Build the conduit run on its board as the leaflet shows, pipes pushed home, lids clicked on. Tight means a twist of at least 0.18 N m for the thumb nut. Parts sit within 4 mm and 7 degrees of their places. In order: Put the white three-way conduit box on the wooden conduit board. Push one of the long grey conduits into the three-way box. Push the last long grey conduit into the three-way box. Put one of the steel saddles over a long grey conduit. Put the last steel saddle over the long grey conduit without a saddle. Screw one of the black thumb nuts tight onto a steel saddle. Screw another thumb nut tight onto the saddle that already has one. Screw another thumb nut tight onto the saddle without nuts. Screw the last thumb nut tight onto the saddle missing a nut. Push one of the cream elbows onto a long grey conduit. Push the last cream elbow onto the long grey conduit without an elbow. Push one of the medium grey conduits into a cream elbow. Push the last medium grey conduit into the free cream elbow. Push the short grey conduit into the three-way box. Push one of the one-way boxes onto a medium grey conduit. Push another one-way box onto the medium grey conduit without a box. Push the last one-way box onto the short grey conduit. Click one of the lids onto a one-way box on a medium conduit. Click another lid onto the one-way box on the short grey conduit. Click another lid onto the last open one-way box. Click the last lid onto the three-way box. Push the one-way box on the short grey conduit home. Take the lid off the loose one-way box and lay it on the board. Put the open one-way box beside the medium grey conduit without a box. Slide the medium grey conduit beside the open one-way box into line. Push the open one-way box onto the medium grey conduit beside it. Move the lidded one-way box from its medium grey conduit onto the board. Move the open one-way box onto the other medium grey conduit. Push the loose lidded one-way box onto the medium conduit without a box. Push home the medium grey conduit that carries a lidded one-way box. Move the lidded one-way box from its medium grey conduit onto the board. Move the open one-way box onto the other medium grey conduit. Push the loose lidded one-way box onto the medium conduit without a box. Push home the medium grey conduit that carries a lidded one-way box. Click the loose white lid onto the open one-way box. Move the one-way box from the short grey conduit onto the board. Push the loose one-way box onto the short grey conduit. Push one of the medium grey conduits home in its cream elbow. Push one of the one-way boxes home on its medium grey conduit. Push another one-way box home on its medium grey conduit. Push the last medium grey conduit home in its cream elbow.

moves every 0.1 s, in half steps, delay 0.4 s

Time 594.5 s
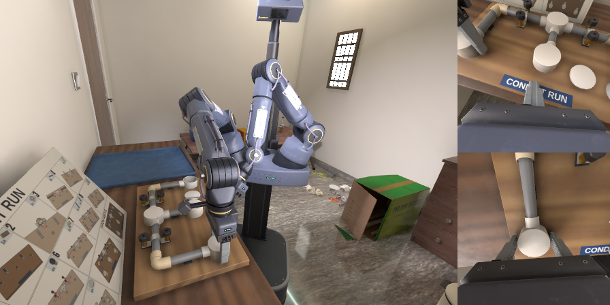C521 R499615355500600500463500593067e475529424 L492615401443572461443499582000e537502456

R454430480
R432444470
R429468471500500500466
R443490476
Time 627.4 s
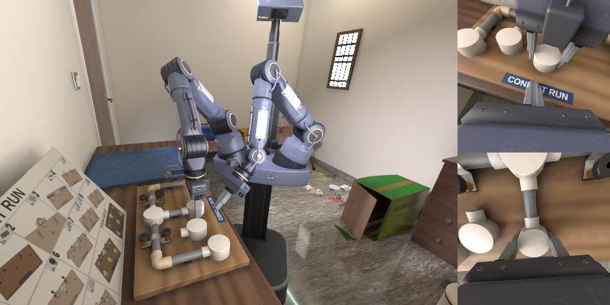C521 R476615397500600500463500593059e453506451 L494615401441570460443499582000e536503457

R522498510
R512498507
R508500502
hold
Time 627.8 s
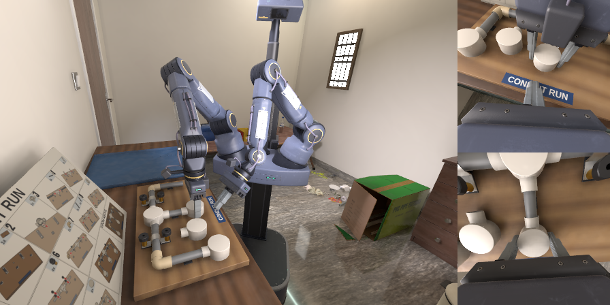C521 R478615397500600500463500593059e454505451 L494615401441570460443499582000e536503457

hold
R501496503
R498478508
R494462515
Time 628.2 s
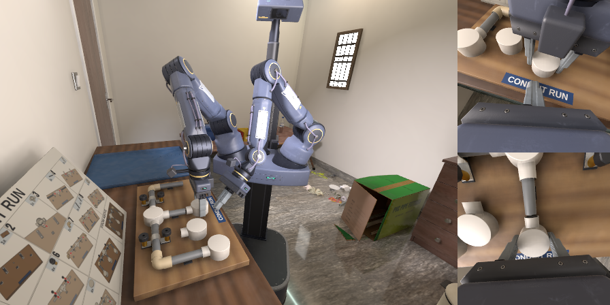C521 R481615398500600500463500593059e455505451 L494615401441570460443499582000e536503457

R490468531
R487484550502500501500
R481492572
R480498587
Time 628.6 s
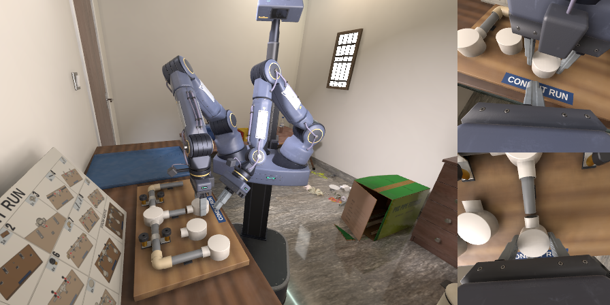C521 R480611400500600500463500593059e455502454 L494615401441570460443499582000e536503457

R477500597
R478500595
R479500593
R478500586
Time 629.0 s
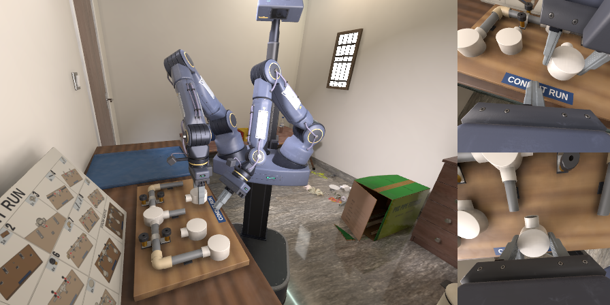C521 R477608412500600500463500593059e454496466 L494615401441570460443499582000e536503457

R481500572
R487502554
R491502534
R495500518
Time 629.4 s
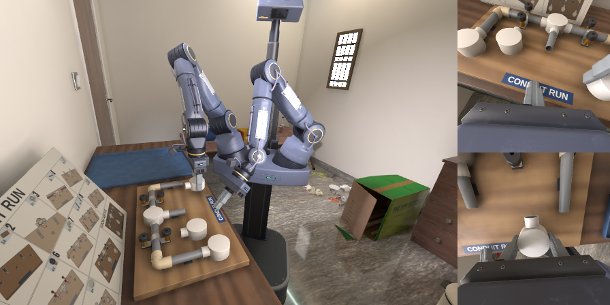C521 R472609435500600500464500593059e455489480 L494615401441570460443499582000e536503457

R498500508
R500500504
hold
hold
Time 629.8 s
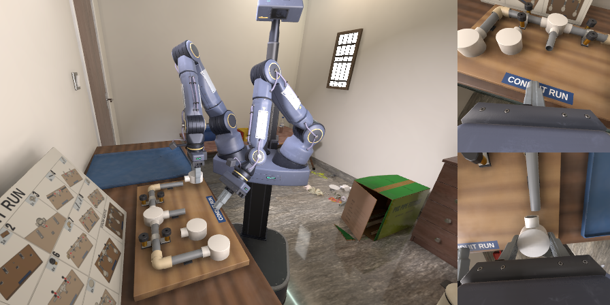C521 R470609444500600500463500593059e456487487 L494615401441570460443499582000e536503457

hold
R500518500
R499534502
R493530501
